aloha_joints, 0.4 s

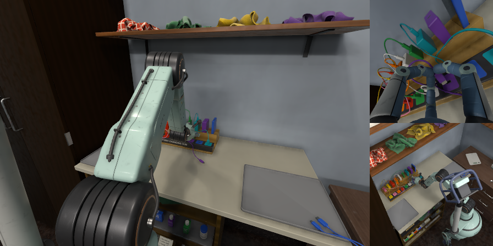R joints -11 47 103 8 -42 161, 705 123 103, 92 10 -39, -35 -29 -89, 2, tips 0 -3 133, 13 5 134, -9 4 132. Torso joints 309. Base. Camera -150 -185 551, 85 35 -40, 38 -93 0
[-0.197, 0.816, 1.801, 0.133, -0.741, 2.808, 0.01, 0.000, -0.003, 0.133, 0.013, 0.005, 0.134, -0.009, 0.004, 0.132, 0.309, 0.000, 0.000, 0.000]

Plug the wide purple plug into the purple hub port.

[-0.229, 0.869, 1.781, 0.270, -0.863, 2.802, 0.00, 0.000, 0.003, 0.129, 0.003, 0.002, 0.128, -0.004, 0.002, 0.128, 0.309, 0.000, 0.000, 0.000]
